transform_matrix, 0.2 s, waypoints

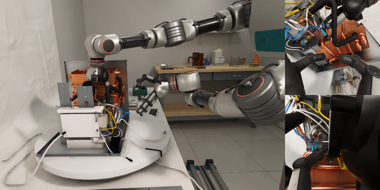R 778 -186 248, 6 -5 -100, 100 4 6, 19, tips 0 -19 145, 23 105 127, 0 18 147, -23 103 129. L 612 -193 280, 94 -28 -20, -1 -59 81, 27, tips 0 23 129, 23 -102 130, 0 -22 131, -23 -102 129. Base. Camera 662 614 475, -9 -96 -26, -99 10 -3
right matrix: -0.033 0.998 0.060 0.778 0.998 0.036 -0.047 -0.186 -0.049 0.058 -0.997 0.248; gripper: 0.019; thumb: 0.000 -0.019 0.145; index: 0.023 0.105 0.127; middle: 0.000 0.018 0.147; ring: -0.023 0.103 0.129
left matrix: 0.340 -0.005 0.940 0.612 0.760 -0.588 -0.278 -0.193 0.554 0.809 -0.196 0.280; gripper: 0.027; thumb: 0.000 0.023 0.129; index: 0.023 -0.102 0.130; middle: 0.000 -0.022 0.131; ring: -0.023 -0.102 0.129
base: 0.000 0.000 0.000

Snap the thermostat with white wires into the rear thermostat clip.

right matrix: -0.034 0.998 0.060 0.779 0.998 0.037 -0.047 -0.186 -0.050 0.059 -0.997 0.247; gripper: 0.024; index: 0.023 0.112 0.118; middle: 0.000 0.024 0.148
left matrix: 0.340 -0.005 0.940 0.612 0.760 -0.588 -0.278 -0.193 0.554 0.809 -0.197 0.279; gripper: 0.092; thumb: 0.000 0.064 0.147; index: 0.023 -0.101 0.130; middle: 0.000 -0.063 0.149
base: 0.000 0.000 0.001
